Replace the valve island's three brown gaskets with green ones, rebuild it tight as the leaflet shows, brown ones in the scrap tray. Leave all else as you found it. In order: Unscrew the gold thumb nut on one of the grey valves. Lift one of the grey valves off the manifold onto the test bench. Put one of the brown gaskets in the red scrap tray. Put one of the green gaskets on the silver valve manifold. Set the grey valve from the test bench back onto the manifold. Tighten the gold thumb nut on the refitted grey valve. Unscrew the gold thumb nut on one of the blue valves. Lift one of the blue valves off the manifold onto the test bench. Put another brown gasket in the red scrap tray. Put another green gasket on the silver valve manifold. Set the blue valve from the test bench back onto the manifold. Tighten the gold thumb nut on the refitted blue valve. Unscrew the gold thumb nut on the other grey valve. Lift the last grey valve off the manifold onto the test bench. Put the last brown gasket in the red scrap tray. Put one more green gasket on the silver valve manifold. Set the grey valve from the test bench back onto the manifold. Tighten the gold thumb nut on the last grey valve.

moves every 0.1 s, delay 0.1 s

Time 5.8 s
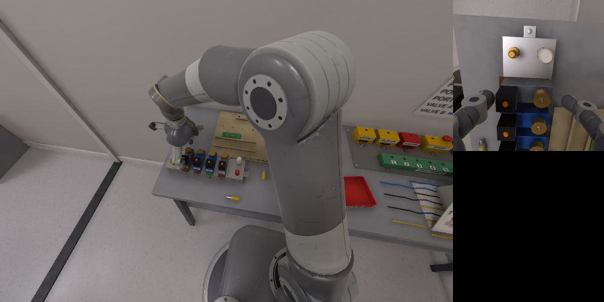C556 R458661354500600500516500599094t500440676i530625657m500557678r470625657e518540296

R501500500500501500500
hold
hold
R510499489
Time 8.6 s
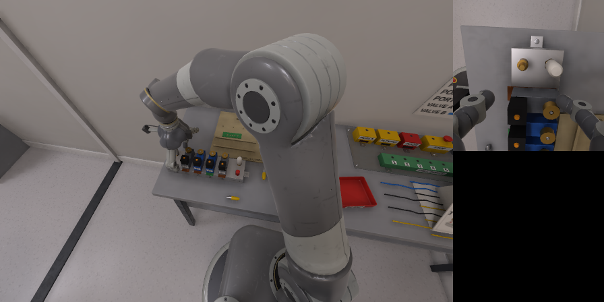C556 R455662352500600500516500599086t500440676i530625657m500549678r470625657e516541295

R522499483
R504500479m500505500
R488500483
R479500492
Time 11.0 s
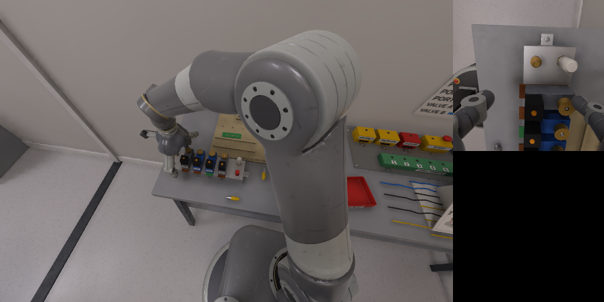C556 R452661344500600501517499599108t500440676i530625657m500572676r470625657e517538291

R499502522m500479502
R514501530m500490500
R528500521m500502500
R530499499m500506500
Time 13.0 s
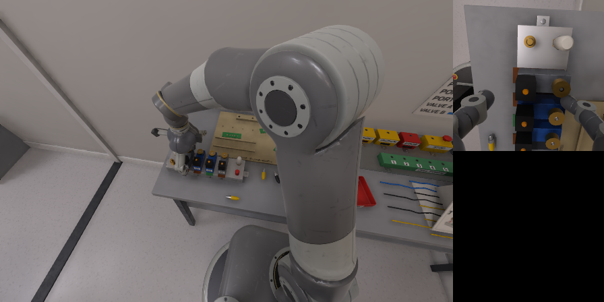C556 R461661347500600500517500599095t500440676i530625657m500558678r470625657e521537291

R474500496m500497501
R474500491m500490501
R482500487m500483502
R490500501m500478502
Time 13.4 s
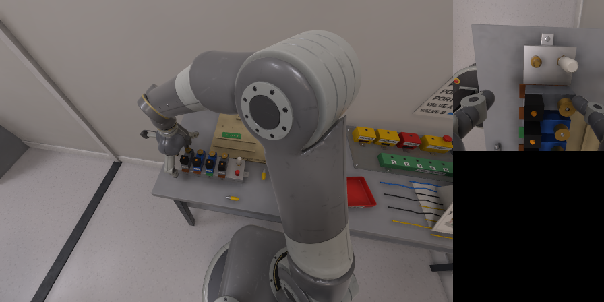C556 R453661344500600500517500599109t500440676i530625657m500572677r470625657e517538291

R499501521m500478501
R514501529m500489500
R526500523m500502500
R520498512m500507500
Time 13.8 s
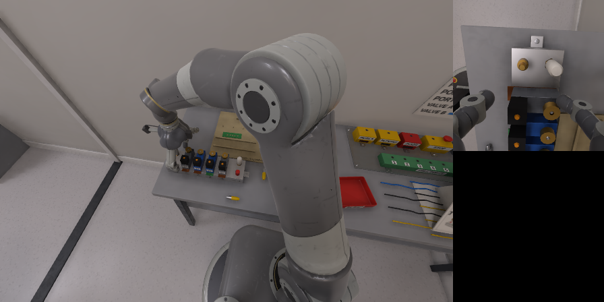C556 R455661352500600500516500599087t500440676i530625657m500550678r470625657e516541295

R507499504
hold
hold
R510500488
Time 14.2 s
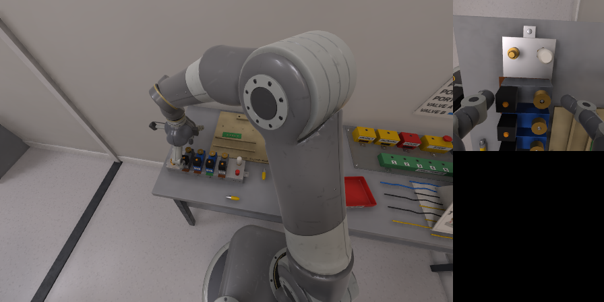C556 R458661354500600500516500599094t500440676i530625657m500557678r470625657e518540296

R516500478
R506499477
R489500483
R478501493
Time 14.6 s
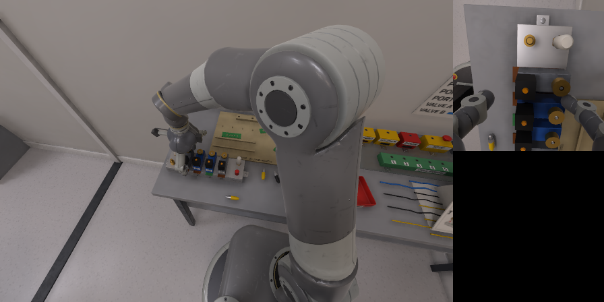C556 R461661347500600500517500599095t500440676i530625657m500558678r470625657e520537291

R474500497
R475500491m500490501
R482500486m500483501
R490500501m500479501
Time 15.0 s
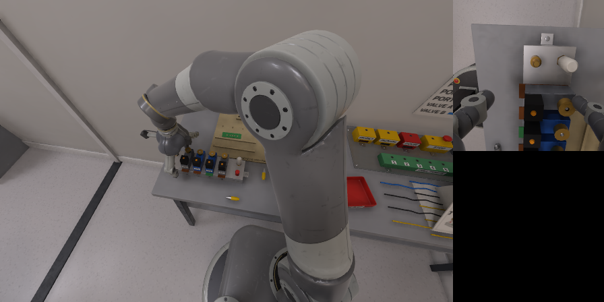C556 R453661344500600500517500599109t500440676i530625657m500572677r470625657e517538291

R498501521m500478501
R514501529
R528500521m500502500
R530498500m500506500
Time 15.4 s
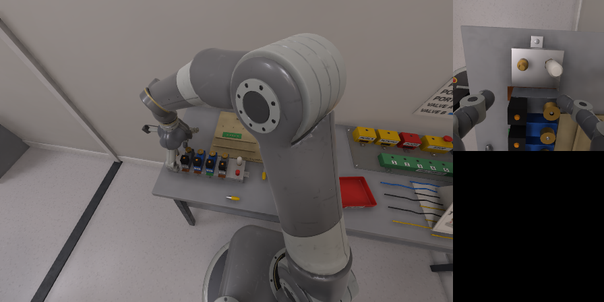C556 R455661352500600500516500599087t500440676i530625657m500550678r470625657e516541295

R522499483m500507500
R505500479
R488500483
R479501492
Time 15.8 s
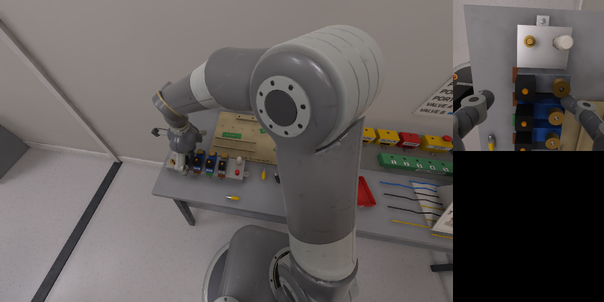C556 R461661347500600500516500599095t500440676i530625657m500558678r470625657e521537291

R474500497
R474500491m500490501
R482500486m500483502
R490500501m500479502
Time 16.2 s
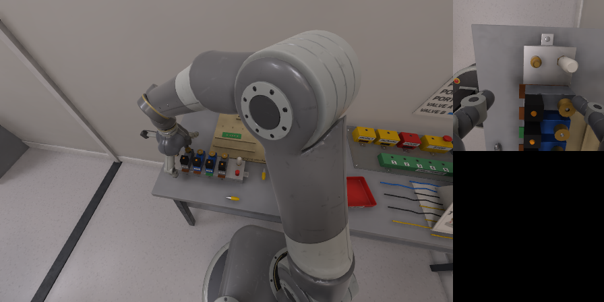C556 R452661344500600500517500599108t500440676i530625657m500572676r470625657e517538291

R499501522m500478501
R514501530m500493500
R528500521m500503500
R530498499m500506500
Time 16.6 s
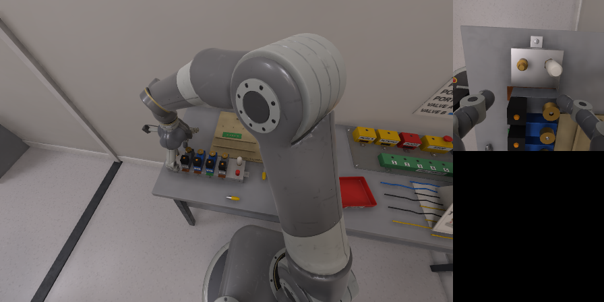C556 R455661352500600500516500599088t500440676i530625657m500551678r470625657e516541295

R522499482m500506500
R504500479
R488500484
R479501492
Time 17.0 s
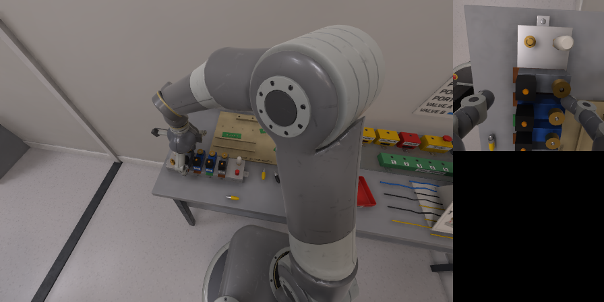C556 R461661347500600500516500599095t500440676i530625657m500558678r470625657e521537291

R475501496
R477501491m500489501
R484501487m500483501
R492500502m500479501
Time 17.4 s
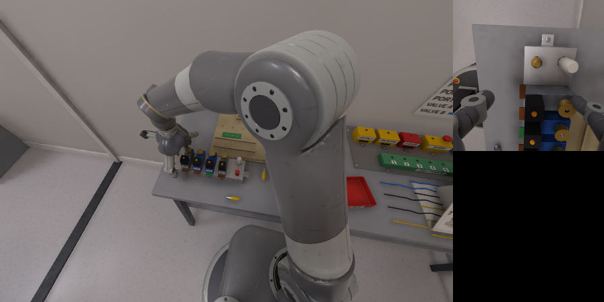C556 R452661344500600500516500599107t500440676i530625657m500570677r470625657e517538291

R499500522m500482501
R513501530m500497500
R526501523m500504500
R521499511m500506500
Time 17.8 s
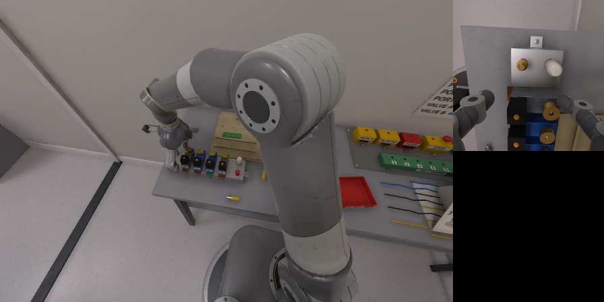C556 R455661352500600500516500599088t500440676i530625657m500551678r470625657e516541295

Rm500505500
hold
hold
R501505500t500505500m500497500
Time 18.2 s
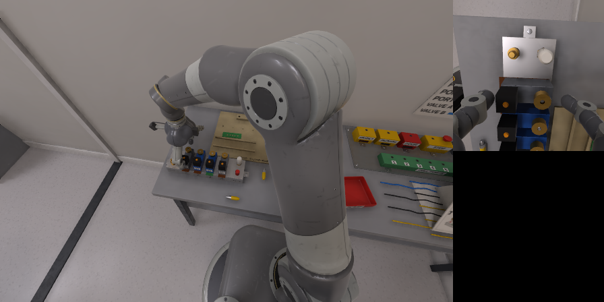C556 R458661354500600500516500599094t500440676i530625657m500557678r470625657e518540296

R500511499t500504500i500499500m500495500r500499500
R499514499i500500499m500497500r500500499
R500512499i500499500m500497500r500499500
R501507499t500501500i500501499m500500501r500501499
